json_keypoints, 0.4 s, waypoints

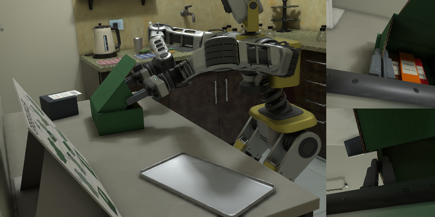R 521 -134 103, 94 -1 -34, 1 100 1, 10. L 520 75 103, 94 1 -35, 1 -100 0, 2. Base. Camera 732 1276 447, -25 -92 -30, -96 28 -7
{"right": {"points": [408.3, -133.1, 144.5, 520.8, -149.0, 103.1, 521.1, -118.8, 103.3]}, "left": {"points": [406.9, 74.2, 144.6, 519.7, 64.0, 103.2, 519.5, 86.1, 103.1]}, "base": [0.0, 0.0, 0.000]}

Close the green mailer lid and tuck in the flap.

{"right": {"points": [398.1, -136.3, 148.7, 510.6, -154.3, 107.2, 511.0, -120.2, 107.5]}, "left": {"points": [407.0, 73.8, 143.8, 520.0, 65.2, 103.0, 519.7, 85.2, 102.9]}}
